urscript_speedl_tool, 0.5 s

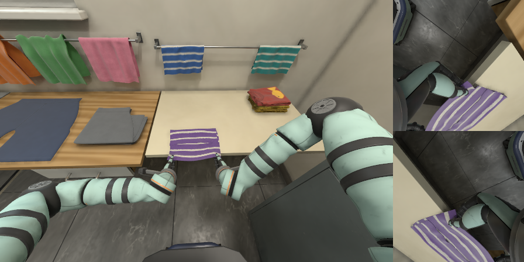R 99 523 308, -19 12 97, 3 99 -12, 0, tips 14 30 106, 17 42 105, 6 42 107. L -101 523 297, 8 12 99, 1 -99 12, 0, tips 14 -30 106, 19 -40 105, 7 -41 107. Base. Head -3 34. Camera 1270, 1 75 67, 100 -1 0

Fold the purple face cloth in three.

speedl(in_tool([0.002, -0.030, 0.003, -0.52, 0.01, 0.00]), a=5) # right
rq_move(255) # right
set_thumb([0.000, 0.000, 0.000]) # right
set_index([0.000, 0.000, 0.000]) # right
set_middle([0.000, 0.000, 0.000]) # right
speedl(in_tool([0.001, 0.030, 0.006, 0.52, 0.00, 0.00]), a=5) # left
rq_move(255) # left
set_thumb([0.000, 0.000, 0.000]) # left
set_index([0.001, -0.002, 0.000]) # left
set_middle([0.000, 0.000, 0.000]) # left
set_base([0.000, 0.000, 0.000])
set_head([0.00, 0.00])
